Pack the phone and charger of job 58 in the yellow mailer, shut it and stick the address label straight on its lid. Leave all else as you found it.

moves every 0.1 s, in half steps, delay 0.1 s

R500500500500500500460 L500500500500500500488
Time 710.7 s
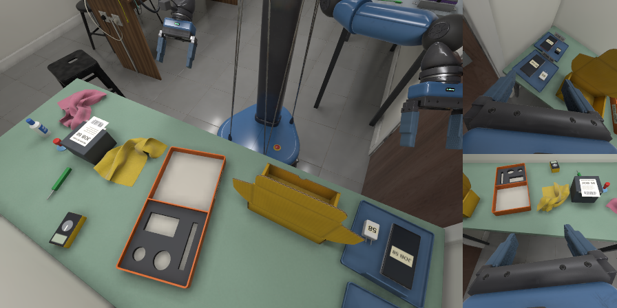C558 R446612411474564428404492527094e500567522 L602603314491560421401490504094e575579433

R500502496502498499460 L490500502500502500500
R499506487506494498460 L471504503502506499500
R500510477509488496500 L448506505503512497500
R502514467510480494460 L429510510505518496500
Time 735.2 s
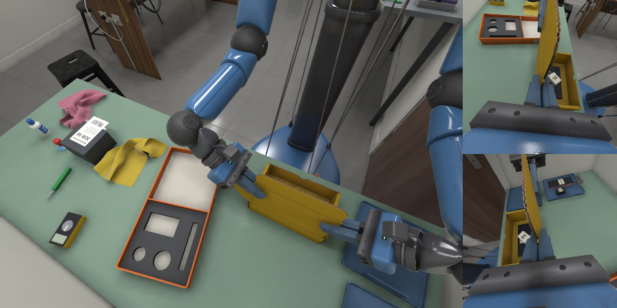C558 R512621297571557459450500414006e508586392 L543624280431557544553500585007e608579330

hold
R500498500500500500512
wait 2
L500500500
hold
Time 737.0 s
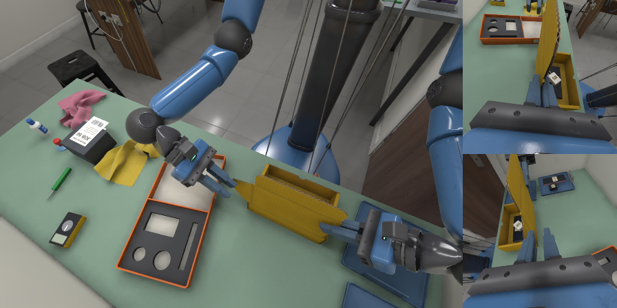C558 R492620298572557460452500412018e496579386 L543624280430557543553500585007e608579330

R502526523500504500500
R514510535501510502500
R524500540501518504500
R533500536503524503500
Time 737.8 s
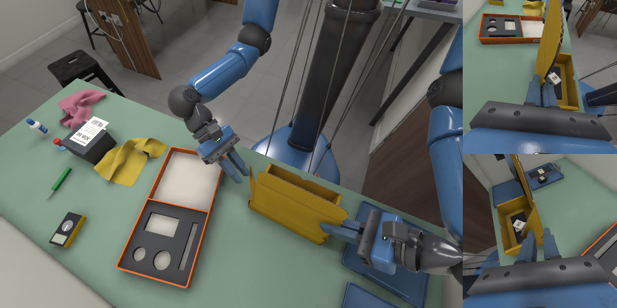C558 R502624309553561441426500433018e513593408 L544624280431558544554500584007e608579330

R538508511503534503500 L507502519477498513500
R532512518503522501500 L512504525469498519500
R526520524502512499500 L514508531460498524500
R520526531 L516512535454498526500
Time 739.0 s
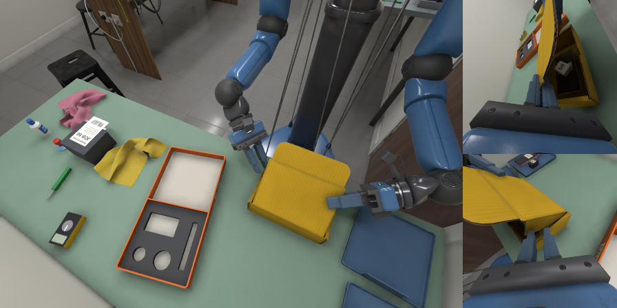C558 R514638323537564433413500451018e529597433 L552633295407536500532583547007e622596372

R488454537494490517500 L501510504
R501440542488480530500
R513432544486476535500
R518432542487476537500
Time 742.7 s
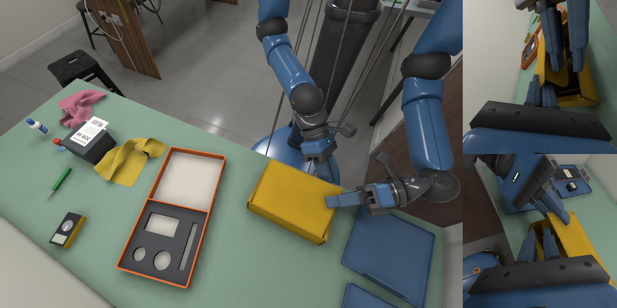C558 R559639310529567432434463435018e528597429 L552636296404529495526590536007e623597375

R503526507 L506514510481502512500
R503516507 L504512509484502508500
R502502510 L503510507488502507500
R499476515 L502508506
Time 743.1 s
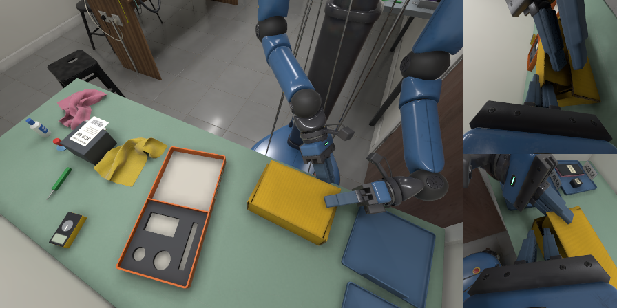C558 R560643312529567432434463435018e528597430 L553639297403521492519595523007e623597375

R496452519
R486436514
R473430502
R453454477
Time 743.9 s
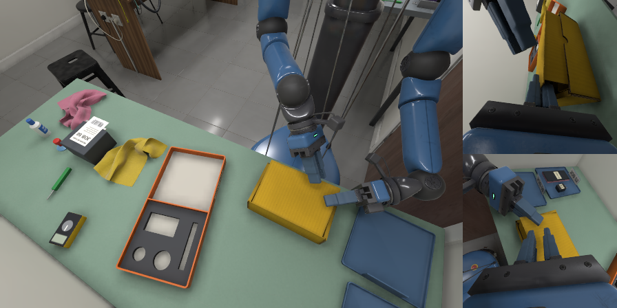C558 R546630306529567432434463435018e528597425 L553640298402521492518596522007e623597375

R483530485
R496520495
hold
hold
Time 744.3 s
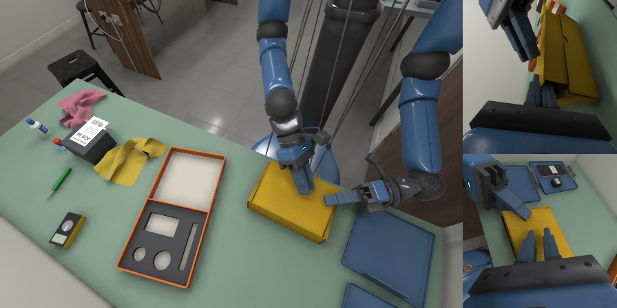C558 R542635303529567432434463435018e528596423 L553640298402520492518596522007e623597375

L500500500500500500513
hold
hold
hold
hold
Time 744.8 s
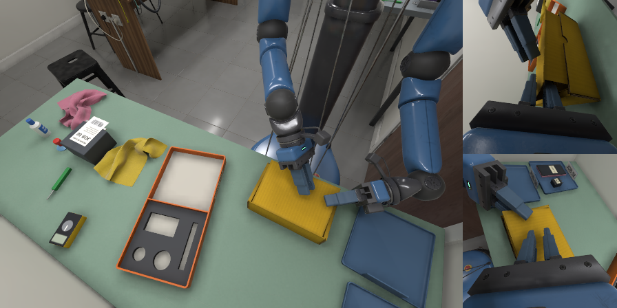C558 R542635303529567432434463435018e528596423 L553640298402520492518596521020e623597375

hold
L509500496
L524496489
L540496480501500502500
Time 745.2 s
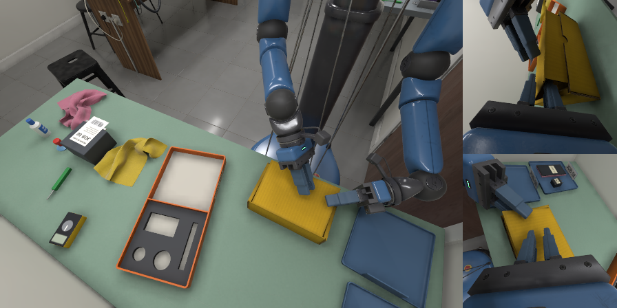C558 R542635303529567432434463435018e528596423 L555640298402521492519596521020e623597375

L554494473
R501510502 L546482469
R501522504 L521462471502500499500
R501530504 L497456471513494495500
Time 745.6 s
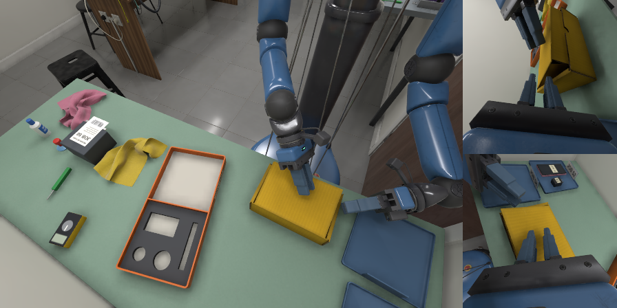C558 R542637304529567432434463435018e528597423 L564635291402520492518596522020e624596371

R501534504 L489464472531482486500
R501528502 L486476475542476482500
R498518501 L486484480547472482500
R498496501 L488488481549470481500
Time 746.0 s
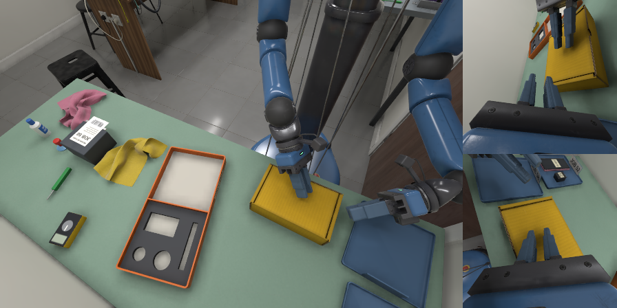C558 R542642304529567432434463435018e528597424 L562630286407533486523585547020e623596373

R496468501 L489490483550472481500
R485440506499500503500 L488488481550472481500
R468424512496500506500 L489488483550472481500
R445434519493498509500 L488490485550472481500
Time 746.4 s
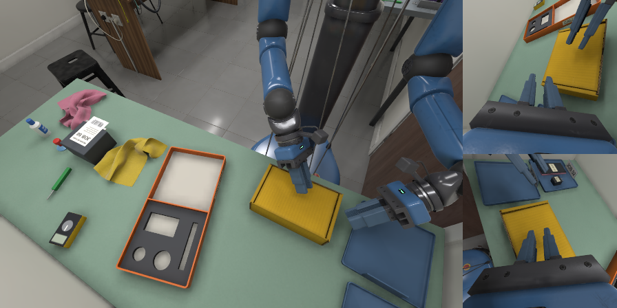C558 R539631305528567431434461436018e528597426 L559627282418555483519554582020e622596370

R422460526491496514500 L489488487549472481500
R409482531488496518500 L489488487549472481500
R403494531486496518500 L489488487550472481500
R403502531486496520500 L491490488545474483500
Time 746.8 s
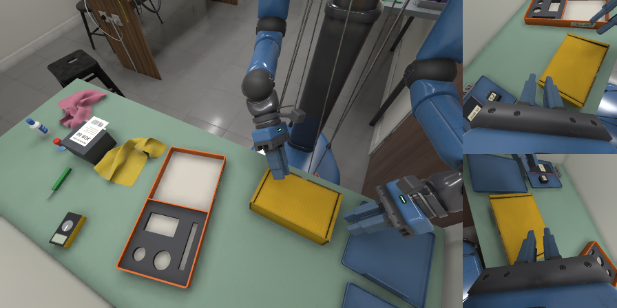C558 R520626312522563426442448438018e528597431 L557625279430571490504518598020e618594361

R403502531488498520500 L495492491534480487500
R403500531488498520500 L497494497521488492500
R405500530486496520500 L497496499509494496500
R403502533486496520500
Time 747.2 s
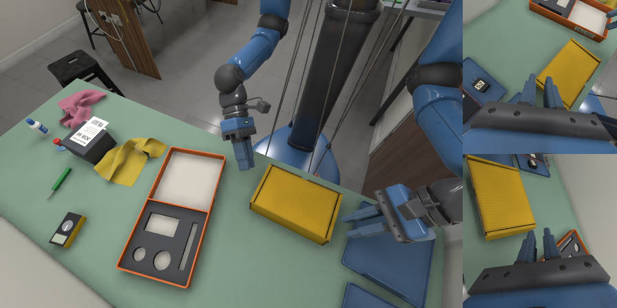C558 R498626318516558420452434442018e530597433 L556624277436577496494500600020e616592355

R403502533486496520500
R403500531486498520500
R403500531488498520500
R405500532488496520500
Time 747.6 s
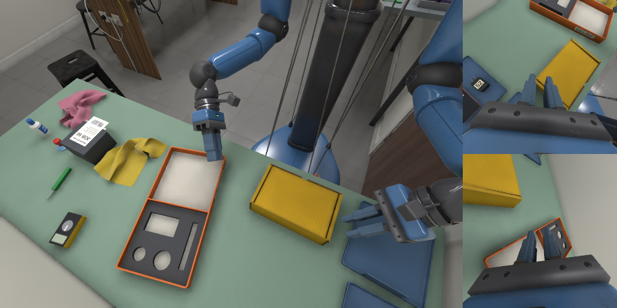C558 R477626325510552415464422449018e529597431 L556624277436577496494500600020e616592355

R405500532488496520500
R416500528489498517500
R436498523492498514500
R461500515495498508500
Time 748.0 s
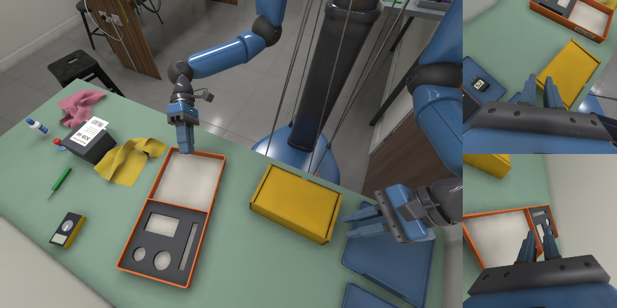C558 R459626331506545411476414455018e523597427 L555624277436577496494500600020e616592355

R482500505498500505500
hold
R502498499
hold
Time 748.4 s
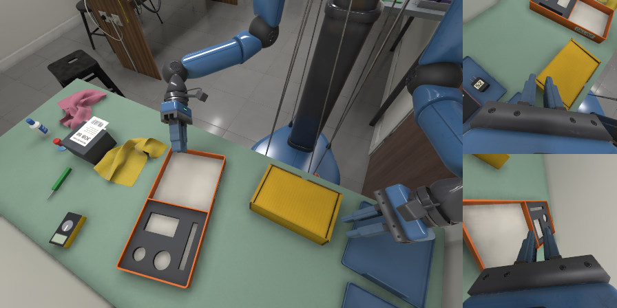C558 R457626332505545411478413455018e522596426 L556624277436577496494500600020e616592355

hold
hold
B500497500
B499491500
B498483500
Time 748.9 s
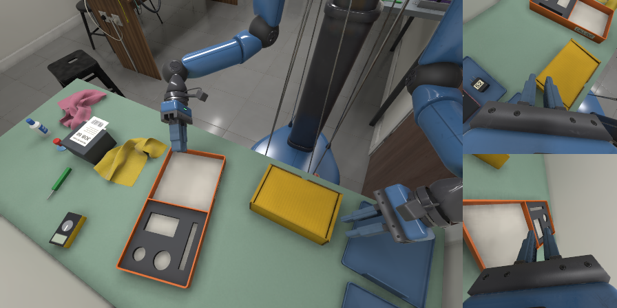C558 R456626332505545411478413455018e520596427 L555624278436576496494500600020e615592356

L497498503 B497477500
B496471499
B495466499
B495461500
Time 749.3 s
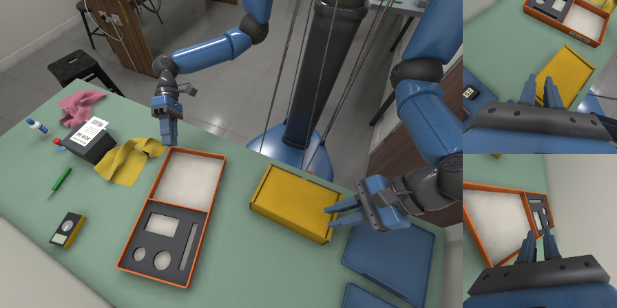C558 R445626340505545411477413455018e510597434 L544624285436577496494500600020e605592363

B495456500
B494452499
B493449499
B493447500
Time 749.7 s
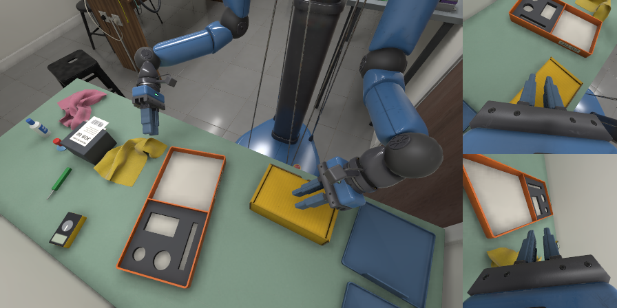C558 R430626350505545411478413455018e498596443 L529624295436576497495500600020e592592371

B493445500
B493444499
B493444499
B493444499
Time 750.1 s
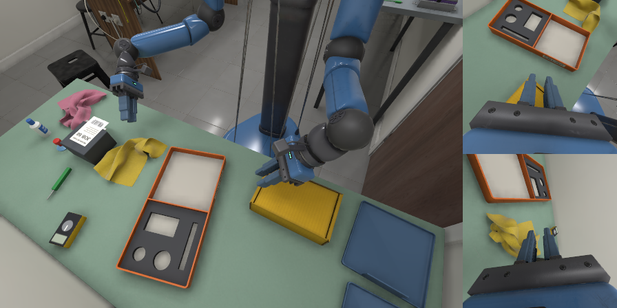C558 R407626366505545411477413456018e472596460 L505624311436577497495500600020e566592388

B493445499
B493447499
B493450500
B494454500
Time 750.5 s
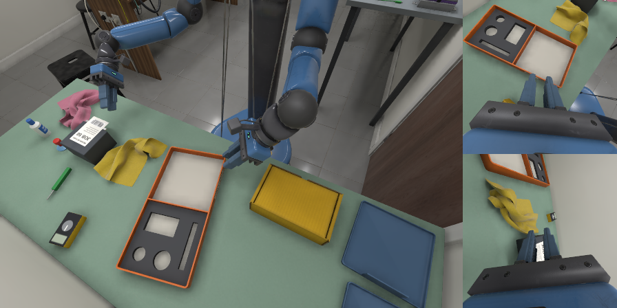C558 R387626380505545411477413456018e453596473 L485624325436577497495500600020e547592402

B495458500
B495462499
B495468499
B496474500
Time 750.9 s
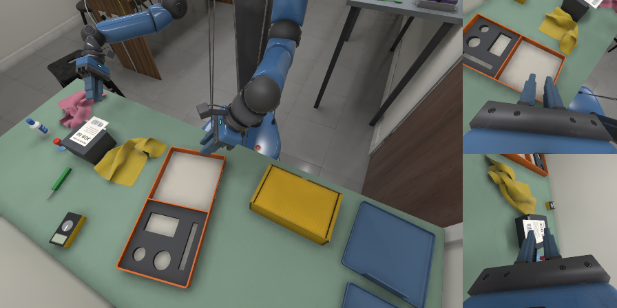C558 R373626390505545411477413456018e439596483 L471624334436577497495500600020e533592411

B498479500
B499485500
B499492500
hold
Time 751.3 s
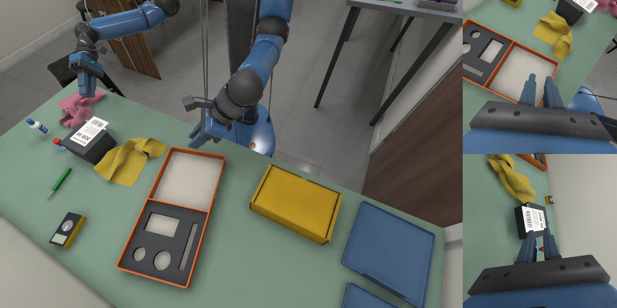C558 R367626394505544411477413456018e433596487 L465623338436577497495500600020e527592415

hold
hold
hold
hold
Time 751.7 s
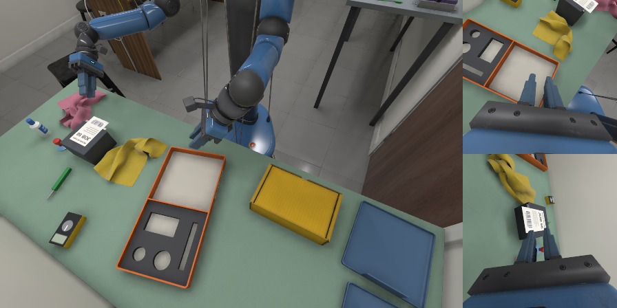C558 R368626393505545411477413456018e433596487 L466624338436576497495500600020e527592415

hold
R514518492493492498514
R530536482487484499500
R540548476482478498500
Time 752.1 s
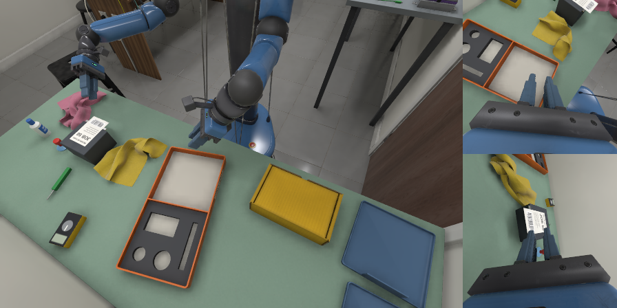C558 R370629392509541409478412458018e433596487 L465624338436577497495500600020e527592415

R543554473480476499500
R534548472482480498500
R520532469487486499500
R503518469493492498500
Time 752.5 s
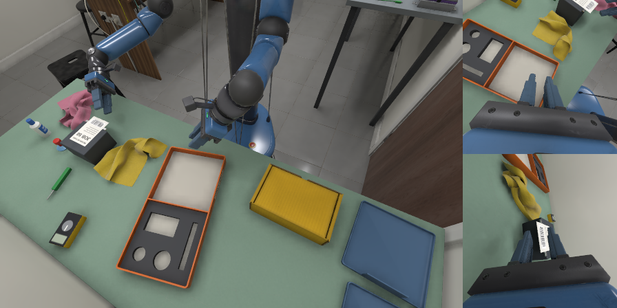C558 R377639386523529407483407467032e427596483 L466624338436577497495500600020e527592415

R492506469496496500500
R486500469498498501500
R485500473
R492500484
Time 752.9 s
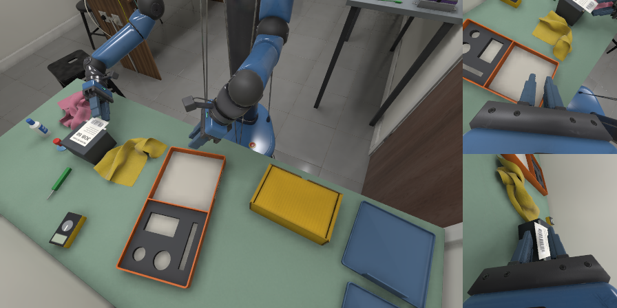C558 R376641379526526407484406470032e420594477 L466624338436577497495500600020e527592415

hold
R500500500
hold
R500498500498500501468
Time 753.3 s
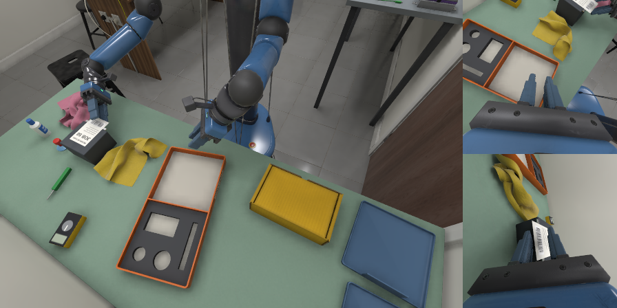C558 R375641378526526407484406469032e418593475 L466624338436577497495500600020e527592415

hold
hold
hold
hold
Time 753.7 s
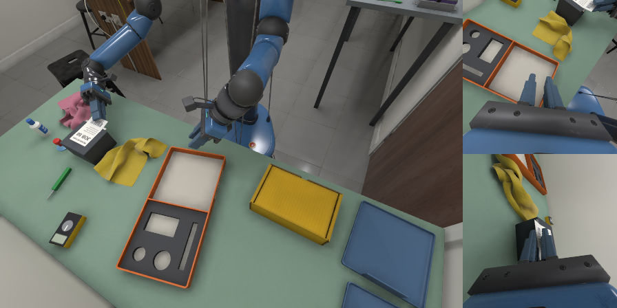C558 R375641377526525407484406470001e418593475 L466624338436577497495500600020e527592415

R501502502
R501498502
R504478505
R507454508498500501500
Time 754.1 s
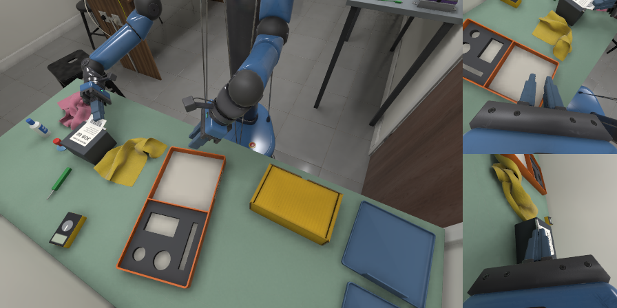C558 R375639378526525407484406470000e419593476 L466624338436577497495500600020e527592415

R511440511
R518434508497500503500
R539442496494500502500
R559458481
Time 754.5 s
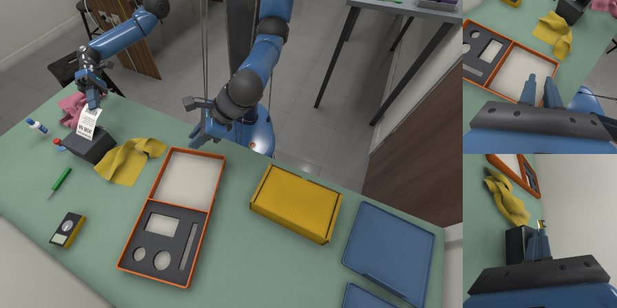C558 R380626379525523406486405472000e427595481 L466623338436577497495500600020e527592415

R578476468496500501500
R590490461
R594498461496500501500
R593498462496500501500
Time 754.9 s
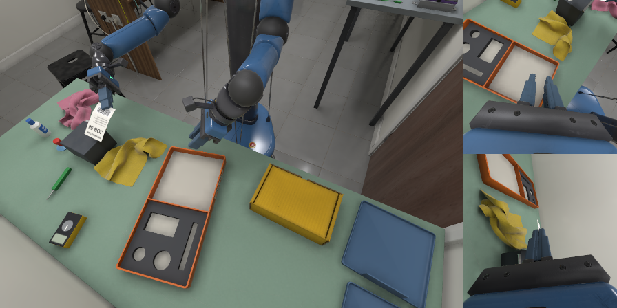C558 R399623371525522406487404474000e435597486 L466624338436577497495500600020e527592415

R593498462496500501500
R592498460496500501500
R592498460496500501500
R594498460
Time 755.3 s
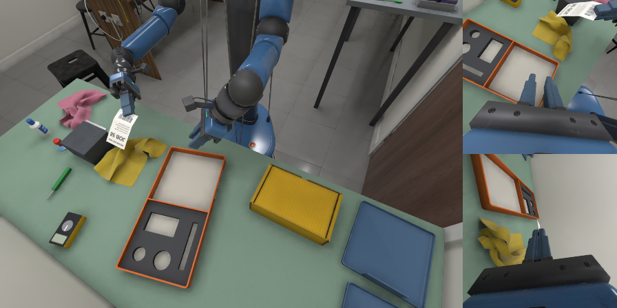C558 R419622363524520405488403477000e438597489 L466624338436577497495500600020e527592415

R594498460496498501500
R594498460
R593498462496500501500
R589498464
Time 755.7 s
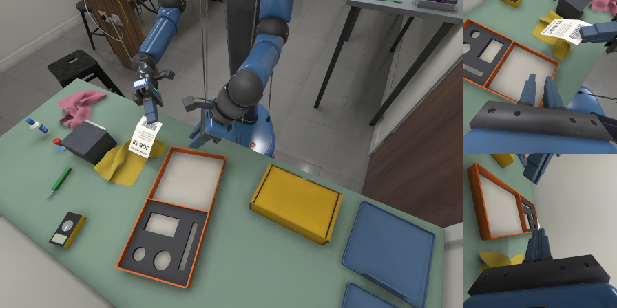C558 R440622354525518405489403479000e438597487 L466624338436577497495500600020e527592415

R572498470498500501500
R552498478
R528498489
hold
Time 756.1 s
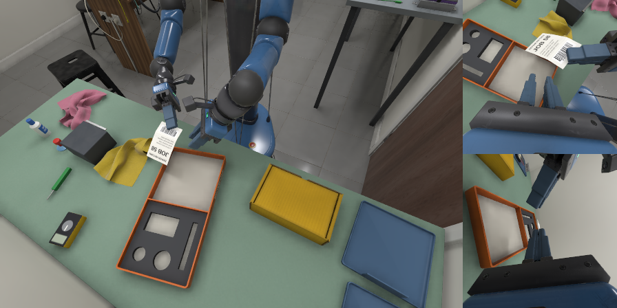C558 R452622349524517405489403480000e439596483 L466624338436577497495500600020e527592415

hold
R498500501
hold
B500501500
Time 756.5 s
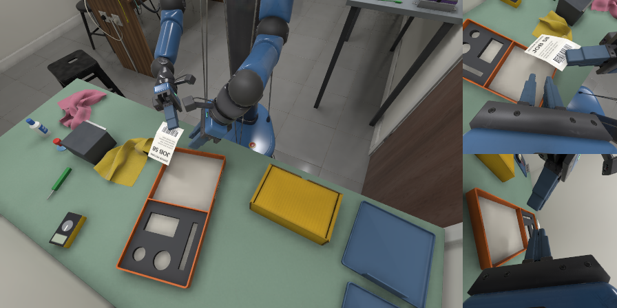C558 R451622349524517405489403480000e439596483 L466624338436577497495500600020e527592415

B500504500
B499510500
B498516499
B497523499
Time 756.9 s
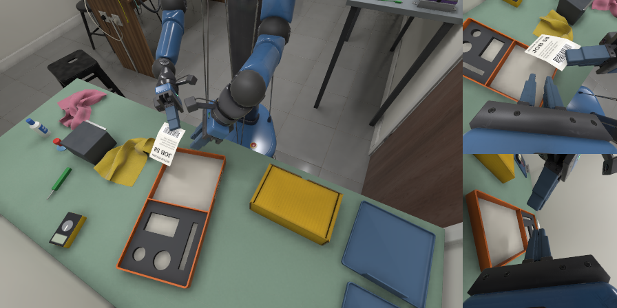C558 R454622348524517405489403480000e443596482 L468624337436577497495500600020e530592414

B497529499
B496535498
B496540498
B495545498
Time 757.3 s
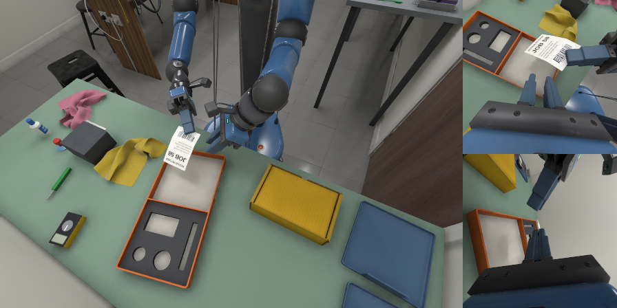C558 R468622343524517404489403480000e457596477 L482624332436577497496500600020e544592408

B495548498
B495551497
B495553497
B494555497
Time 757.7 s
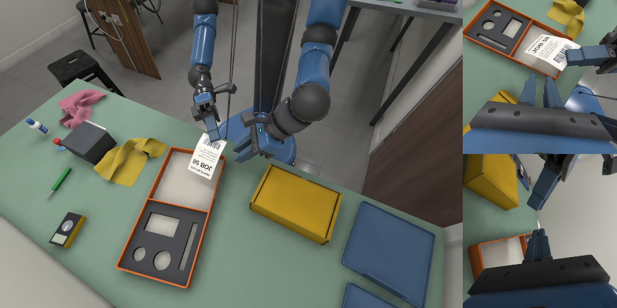C558 R488622335523517404489403480000e477596469 L502624323436577498496500600020e564592400

B494556497
B494556497
B494555498
B494552498
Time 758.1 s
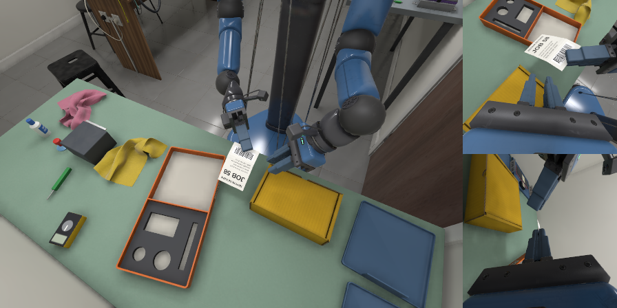C558 R510622326522517404489403480000e500596460 L524624314436577498497500600020e587592390

B494550498
B495547497
B496544498
B496539498
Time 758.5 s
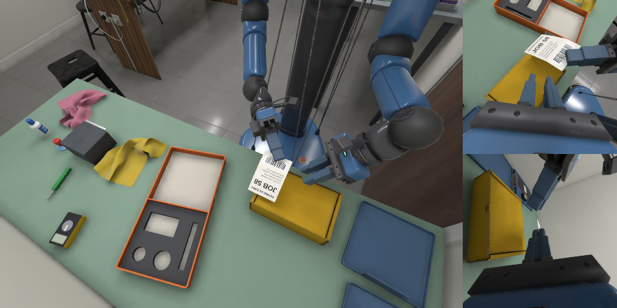C558 R529622318522517404489403480000e520596453 L543623307436576499498500600020e606592382

B496534498
B497527499
B498521499
B498515499
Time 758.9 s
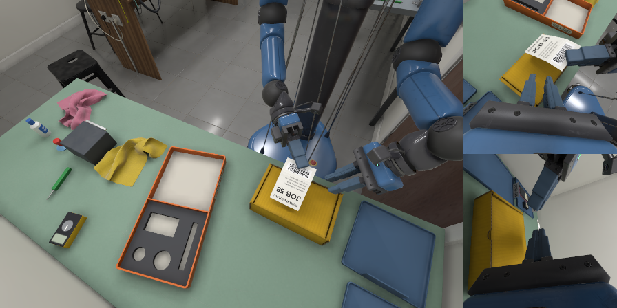C558 R540622313521517404489403480000e532596448 L554624302435576499498500600020e617592377

B499509499
hold
hold
R502520499504500499500 L474504489500500500480
